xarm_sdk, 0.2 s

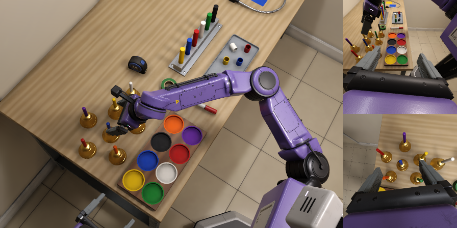R 662 -125 1037, 57 11 -82, 20 -98 0, 94. L 503 137 1112, -12 -90 -41, -97 19 -13, 94. Camera 347 227 2094, 15 -39 -91, -88 -46 6
right.set_servo_cartesian([662.4, -124.5, 1036.9, -180.0, -35.3, 11.4])
right.set_gripper_position(850)
left.set_servo_cartesian([503.4, 137.1, 1111.6, -163.1, -64.4, -116.3])
left.set_gripper_position(850)

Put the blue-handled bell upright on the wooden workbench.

finish()
